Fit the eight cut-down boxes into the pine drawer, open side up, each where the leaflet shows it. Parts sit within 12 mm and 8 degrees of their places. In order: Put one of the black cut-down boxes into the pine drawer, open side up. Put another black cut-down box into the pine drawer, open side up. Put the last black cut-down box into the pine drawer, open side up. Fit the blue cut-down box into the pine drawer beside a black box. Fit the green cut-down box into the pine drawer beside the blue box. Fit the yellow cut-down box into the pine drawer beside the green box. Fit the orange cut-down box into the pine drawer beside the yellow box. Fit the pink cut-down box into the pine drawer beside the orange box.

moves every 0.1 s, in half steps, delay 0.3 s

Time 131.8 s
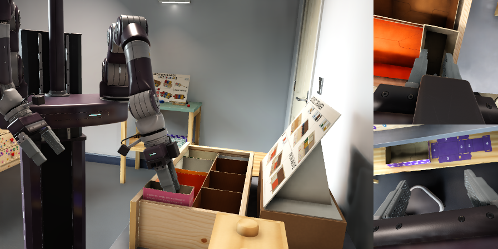C512 R409580480565576493488501401094e369467488 L495594453535593492478500402029e458493505

L499524502
L499510502
hold
L501500503
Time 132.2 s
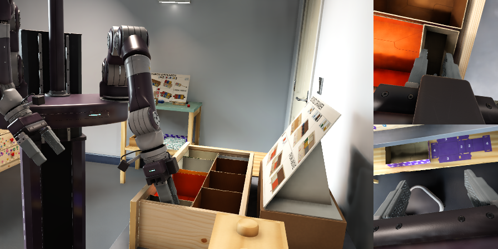C512 R409580480565576493488501401094e369467489 L495603454535593492478500402029e459499503

hold
L501500503500500500490
L499500502500500500490
L499498502499500502494
hold
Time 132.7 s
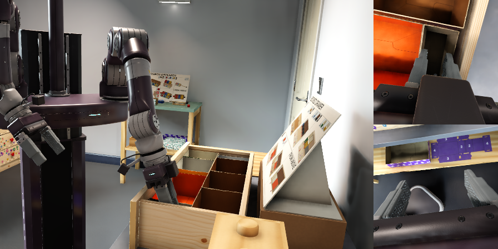C512 R409580480565576493488501401094e369467488 L495604454535593491478499402029e459499503

L501494503
L499478502
L499458502501500498500
L499442502
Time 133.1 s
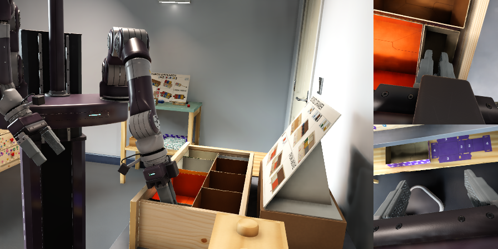C512 R409580480565576493488501401094e369467488 L495604454535593491478499402014e459499503

L501436503
L501438503
L501446503
L501468503
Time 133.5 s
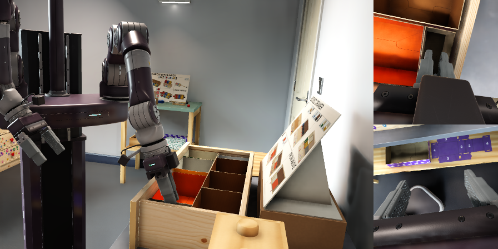C512 R409580480565576493488501401094e369467488 L495596454535593491478500402014e458493505

L501488503
L500496500
hold
L498496503500500500540
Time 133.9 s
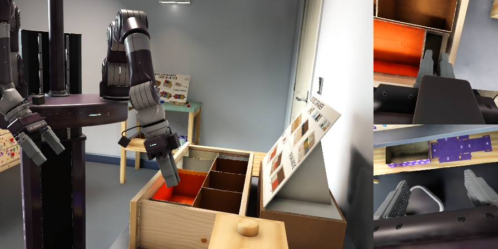C512 R409580480565576493488501401094e369467488 L495586454535593492478500402014e457486508

L488478511500500500540
L478458519500500500540
L471444527500500500540
L469440530500500500538
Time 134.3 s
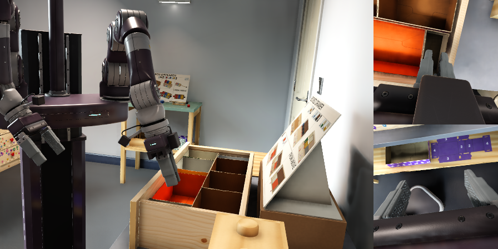C512 R409580480565576493488501401094e369467488 L495585454535593492478500402032e457484509

L470444529
L472448525
L477456521
L482466517
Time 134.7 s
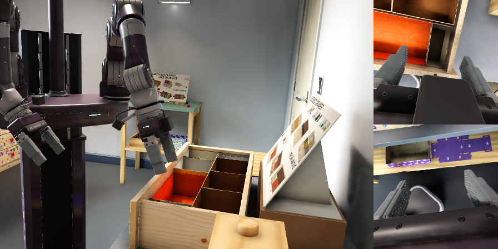C512 R409580480565576493488501401094e369467488 L489573459536593491477499403094e452473516

L491480511
hold
hold
hold
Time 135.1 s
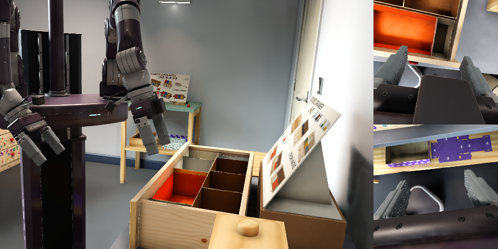C512 R409580480565576493488501401094e369467488 L484564463536593491478499403094e449468521

hold
hold
hold
hold
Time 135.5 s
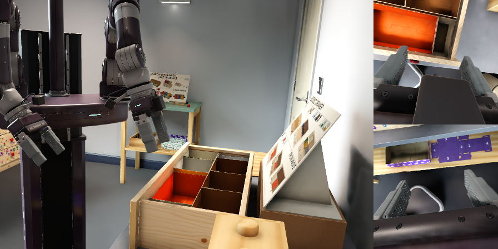C512 R409580480565576493488501401094e369467488 L485564463535593492478500403094e449468521

hold
hold
hold
hold
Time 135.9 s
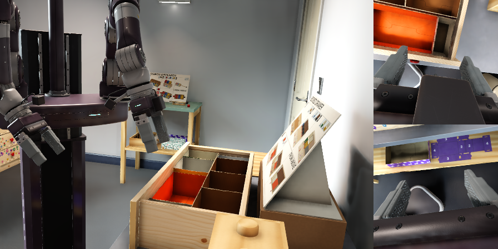C512 R409580480565576493488501401094e369467488 L485564463535593492478500403094e449468521

hold
hold
hold
hold
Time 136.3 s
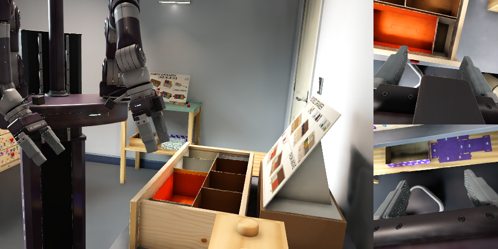C512 R409580480565576493488501401094e369467488 L485564463535593492478500403094e449468521

done
